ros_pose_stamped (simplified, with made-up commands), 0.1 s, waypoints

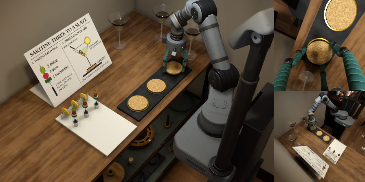R 465 -305 44, -1 0 -100, 34 94 0, 94. Camera -268 945 1369, 42 -54 -73, -78 -62 1
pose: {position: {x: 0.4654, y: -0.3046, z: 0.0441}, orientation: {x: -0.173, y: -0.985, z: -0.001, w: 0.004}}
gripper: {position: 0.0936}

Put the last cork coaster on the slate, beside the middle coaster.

pose: {position: {x: 0.4646, y: -0.3037, z: 0.0286}, orientation: {x: -0.173, y: -0.985, z: -0.003, w: 0.005}}
gripper: {position: 0.0908}
